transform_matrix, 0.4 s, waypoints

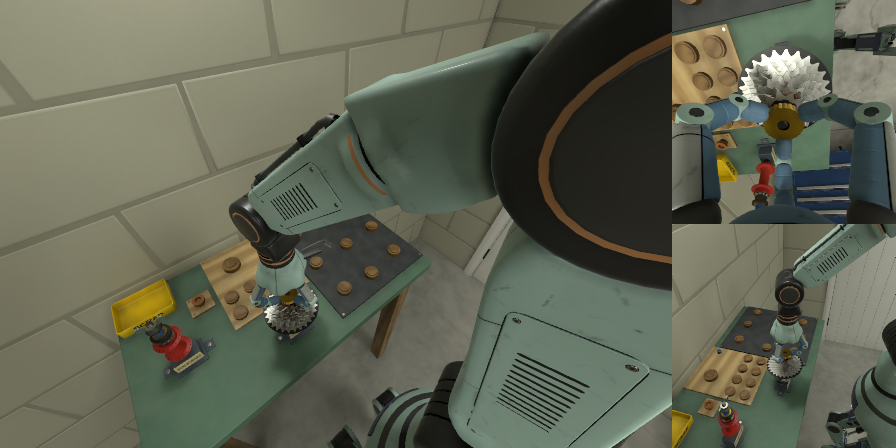R 320 88 149, 3 -1 -100, -81 59 -3, 33, tips 0 -25 132, 21 11 132, -21 12 131. Base. Camera 40 163 645, 57 -40 -71, -58 -82 0
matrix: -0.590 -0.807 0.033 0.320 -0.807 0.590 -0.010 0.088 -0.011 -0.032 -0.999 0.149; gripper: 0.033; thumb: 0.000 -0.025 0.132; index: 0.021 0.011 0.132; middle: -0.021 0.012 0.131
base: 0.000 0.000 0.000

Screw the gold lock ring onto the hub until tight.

matrix: -0.590 -0.807 0.034 0.320 -0.807 0.590 -0.009 0.089 -0.012 -0.033 -0.999 0.141; gripper: 0.018; thumb: 0.000 -0.012 0.125; index: 0.005 0.002 0.123; middle: -0.006 0.003 0.121
